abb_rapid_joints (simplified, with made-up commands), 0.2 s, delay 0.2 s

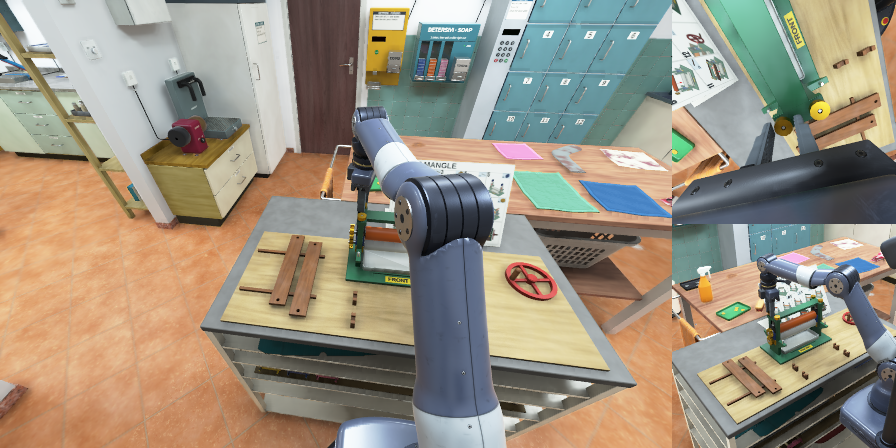R joints -17 46 40 0 94 -63, 613 169 228, 0 0 -100, -98 18 0, 30. Torso joints 488. Base. Camera 25 165 662, 75 10 -66, 14 -99 0
MoveAbsJ [-16.9,45.7,40.2,0.1,94.1,-62.6], v10, fine, tool0;
g_MoveTo 30.4;
Set_torso [488.2];
Set_base [0.0,0.0,0.0];

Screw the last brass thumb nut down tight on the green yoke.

MoveAbsJ [-16.9,45.9,40.0,0.1,94.2,-62.6], v10, fine, tool0;
g_MoveTo 18.4;
Set_base [0.0,-0.1,0.0];
